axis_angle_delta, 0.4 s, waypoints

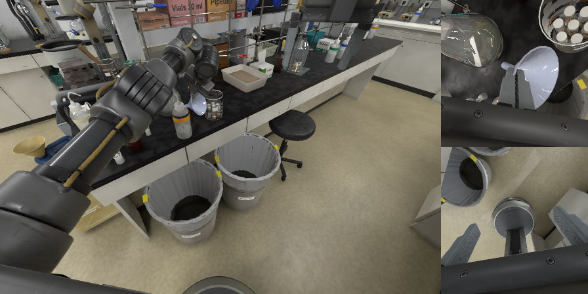R 554 -135 1199, 0 0 -100, 0 -100 0, 110. L 787 227 968, 41 43 -81, -20 -82 -54, 2. Camera 131 12 1332, 70 10 -71, 15 -99 0

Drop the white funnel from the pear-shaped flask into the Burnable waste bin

right position: -0.1 0.0 0.0; rotation: 0.34 -0.68 0.64 0.1
left position: -2.8 -7.1 2.0; rotation: -0.45 -0.65 -0.61 6.8; gripper: 0.0
